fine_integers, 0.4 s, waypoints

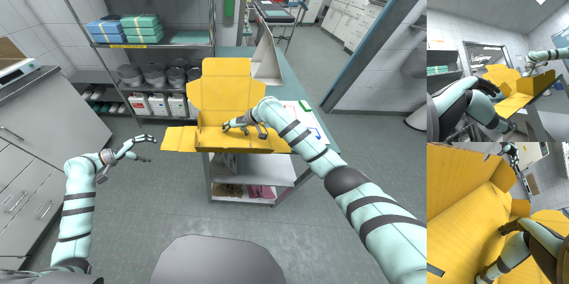R 586 -32 872, 27 -2 -96, 12 99 2, 81, tips 12 -11 102, 18 91 103, 3 90 105. L 427 285 909, 27 -75 -60, -71 27 -65, 63, tips 13 -1 105, 18 -77 105, 4 -77 105. Base. Camera 144 10 1345, 62 8 -78, 11 -99 -1
58621,-3247,87189,1829,28668,-8,8060,1245,-1112,10249,1811,9103,10343,345,8971,10542,42704,28537,90867,12530,-23973,13358,6301,1287,-136,10473,1823,-7686,10525,361,-7709,10527,0,0,0

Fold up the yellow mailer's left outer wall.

58635,-3337,85932,1795,28757,9,7438,1744,-611,10251,1883,9384,10169,628,8489,10651,41613,28291,81989,9250,-28306,14923,6335,1299,-76,10493,1821,-7667,10559,379,-7688,10546,5,12,3
